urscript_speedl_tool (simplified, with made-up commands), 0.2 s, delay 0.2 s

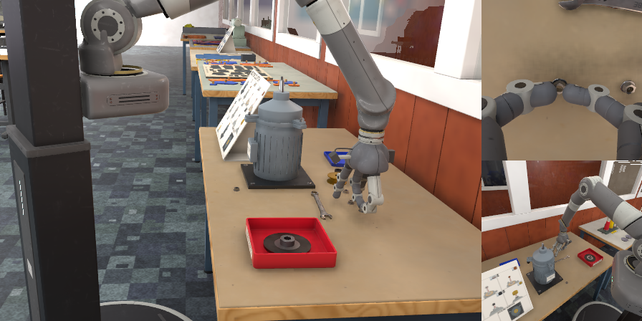R 326 461 1079, 0 100 0, -16 0 99, 5, tips 0 -17 159, 30 102 173, 0 11 160, -30 102 173. Base. Camera 488, 1 31 95, 100 -4 0

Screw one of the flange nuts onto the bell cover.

speedl(in_tool([0.163, -0.006, -0.124, 0.00, 0.03, -0.09]), a=5)
rq_move(255)
set_thumb([0.000, 0.000, 0.000])
set_index([0.000, 0.000, 0.000])
set_middle([0.000, 0.000, 0.000])
set_ring([0.000, 0.000, 0.000])
set_base([0.000, 0.000, 0.00])
